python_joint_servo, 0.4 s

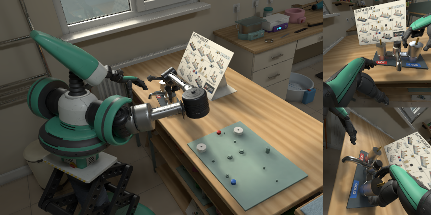R joints 120 59 -109 114 74 -52 38, 550 -157 90, 1 -2 -100, 91 42 0, 59, tips 15 8 124, 24 81 125, 6 82 126, -10 41 57, -22 41 52. L joints 45 36 -31 117 50 -72 42, 529 54 73, -6 -46 -89, -97 23 -5, 96, tips 15 12 123, 21 -106 124, 4 -106 125, -13 -107 122, -28 -104 102. Torso joints 171. Base. Camera -527 -834 927, 67 47 -58, 51 -85 -10
right.servo_j([2.099, 1.024, -1.909, 1.994, 1.290, -0.902, 0.660])
right.gripper.move(0.059)
right.move_thumb(0.015, 0.008, 0.124)
right.move_index(0.024, 0.081, 0.125)
right.move_middle(0.006, 0.082, 0.126)
right.move_ring(-0.010, 0.041, 0.057)
right.move_little(-0.022, 0.041, 0.052)
left.servo_j([0.787, 0.626, -0.543, 2.044, 0.879, -1.261, 0.739])
left.gripper.move(0.096)
left.move_thumb(0.015, 0.012, 0.123)
left.move_index(0.021, -0.106, 0.124)
left.move_middle(0.004, -0.106, 0.125)
left.move_ring(-0.013, -0.107, 0.122)
left.move_little(-0.028, -0.104, 0.102)
torso.move(0.171)
base.move(0.000, 0.000, 0.000)

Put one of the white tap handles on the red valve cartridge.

right.servo_j([2.099, 1.018, -1.924, 1.988, 1.287, -0.891, 0.662])
right.move_thumb(0.015, 0.010, 0.124)
right.move_index(0.024, 0.083, 0.125)
right.move_middle(0.006, 0.083, 0.125)
right.move_ring(-0.010, 0.040, 0.063)
right.move_little(-0.020, 0.039, 0.058)
left.servo_j([0.778, 0.626, -0.547, 2.037, 0.877, -1.252, 0.734])
torso.move(0.174)
